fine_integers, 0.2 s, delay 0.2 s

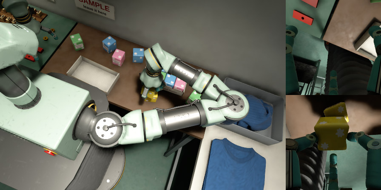R 326 -264 154, 0 -1 -100, -56 -83 0, 59, tips 0 -38 147, 33 20 147, -31 18 146. L 336 298 165, 0 0 -100, 83 -56 0, 142, tips 0 82 146, 71 -41 147, -71 -41 146. Base. Camera -80 -315 907, 44 8 -90, 36 -93 9
32558,-26374,15440,29983,-9181,106,5864,0,-3815,14690,3294,1983,14696,-3060,1773,14635,33620,29773,16453,-27779,-14661,-28,14210,0,8153,14607,7126,-4134,14654,-7078,-4050,14643,0,0,0

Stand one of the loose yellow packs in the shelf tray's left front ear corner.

32720,-13075,15427,31410,-509,26,5619,0,-3689,14666,3141,1806,14672,-3083,1831,14634,33624,29818,16434,-27782,-14665,-32,14210,0,8145,14611,7142,-4105,14664,-7082,-4062,14636,-5,-2,-3
